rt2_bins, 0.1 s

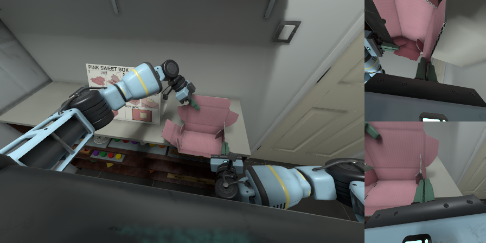R 435 -131 926, 97 -9 -23, -3 -97 25, 2. L 578 9 1007, -10 -64 -76, 99 -2 -12, 3. Base. Head 9 49. Camera 119 11 1418, 65 10 -75, 15 -99 0

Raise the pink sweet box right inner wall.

0 128 128 128 128 128 128 255 128 128 128 128 128 128 255 128 128 128 128 128
